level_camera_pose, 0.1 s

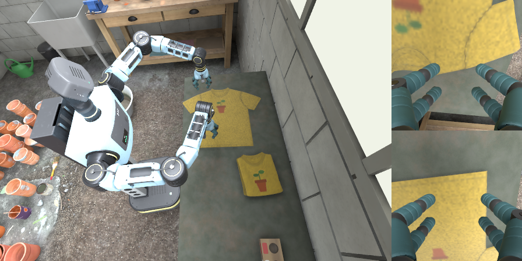R -38 892 496, 0 100 0, -99 0 12, 59, tips 19 -36 131, 19 40 131, -19 40 131, -19 -40 131. L -56 891 844, 0 100 0, -99 0 -12, 46, tips 19 32 130, 19 -30 130, -19 -30 130, -19 30 130. Base. Camera 1805, -10 86 50, 99 11 0
R490723374500600500401500512059t500500500i500500500m500500500r500500500 L486723461500600500401500488046t500500500i500500500m500500500r500500500 B500500500

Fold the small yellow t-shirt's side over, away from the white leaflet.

R490728374500600500400500501053t500501500i500495500m500495500r500505500 L488728462500600500400500501039t500502501i500496501m500496501r500504501
